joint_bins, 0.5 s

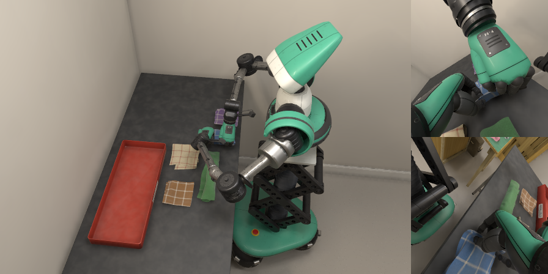R joints 71 36 -88 126 64 -71 -7, 293 4 873, 11 -28 -95, -9 95 -29, 0, tips 15 40 124, 17 55 125, 7 45 65, -10 43 58, -22 41 53. L joints 67 51 -86 108 111 -41 -47, 376 14 874, -14 -27 -95, -9 96 -25, 0, tips 16 -40 123, 17 -56 125, 6 -45 63, -10 -43 56, -22 -42 51. Torso joints 279. Base. Camera 150 1208 2229, 15 -66 -74, -98 -21 0

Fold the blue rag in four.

125 131 130 129 128 135 125 0 127 121 129 127 133 129 128 127 132 128 126 131 129 128 130 133 128 125 130 120 126 138 0 128 125 126 128 131 127 128 128 129 128 128 128 128 128 128 128 128 128 128
